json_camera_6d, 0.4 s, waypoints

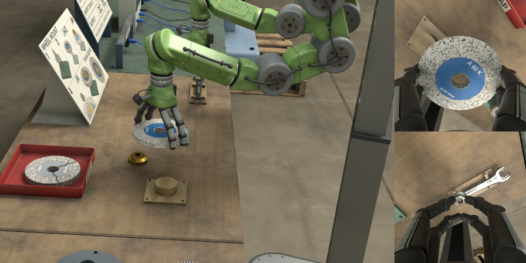R 0 -222 2140, -5 89 45, 48 -37 79, 14, tips 19 -15 146, 18 16 146, -18 7 142, -18 -4 143. L -104 5 1676, -6 89 45, -66 -37 65, 126, tips 19 76 144, 18 -77 144, -18 -77 144, -18 77 144. Base. Camera 895, 6 -89 -45
{"right": {"position": [0.000, -0.222, 2.140], "rotation": [-0.875, -0.260, 0.408, 0.481, -0.374, 0.793], "gripper": 0.014, "thumb": [0.019, -0.015, 0.146], "index": [0.018, 0.016, 0.146], "middle": [-0.018, 0.007, 0.142], "ring": [-0.018, -0.004, 0.143]}, "left": {"position": [-0.104, 0.005, 1.676], "rotation": [-0.750, 0.258, -0.609, -0.659, -0.370, 0.655], "gripper": 0.126, "thumb": [0.019, 0.076, 0.144], "index": [0.018, -0.077, 0.144], "middle": [-0.018, -0.077, 0.144], "ring": [-0.018, 0.077, 0.144]}, "base": [0.000, 0.000, 0.000]}

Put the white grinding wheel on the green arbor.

{"right": {"position": [0.001, -0.222, 2.139], "rotation": [-0.875, -0.261, 0.408, 0.481, -0.374, 0.793], "gripper": 0.000, "thumb": [0.018, -0.001, 0.141], "index": [0.017, -0.009, 0.133], "middle": [-0.018, -0.005, 0.137], "ring": [-0.018, 0.008, 0.136]}, "left": {"position": [-0.102, -0.058, 1.748], "rotation": [-0.751, 0.263, -0.606, -0.658, -0.373, 0.654], "gripper": 0.123, "thumb": [0.018, 0.052, 0.150], "index": [0.018, -0.036, 0.152], "middle": [-0.018, -0.035, 0.152], "ring": [-0.018, 0.031, 0.152]}, "base": [0.000, 0.000, 0.000]}
